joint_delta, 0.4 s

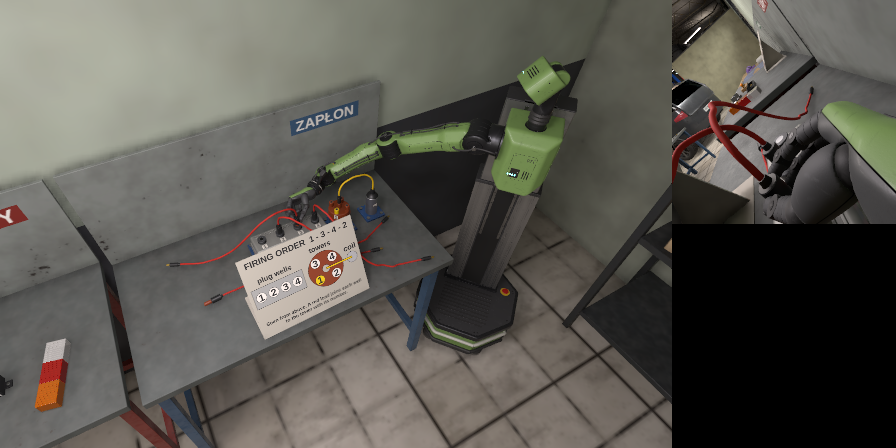R joints -9 69 42 31 153, 445 -724 133, 88 36 -30, 37 -93 -4, 14, tips 17 32 124, 26 62 125, 6 62 124, -10 43 55. Torso joints 713. Base. Camera 1409 -131 1348, -61 -27 -75, -40 92 -1

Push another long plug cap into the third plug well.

R502494503488497486t500535484i495479491m500487494r500500500 B500500500
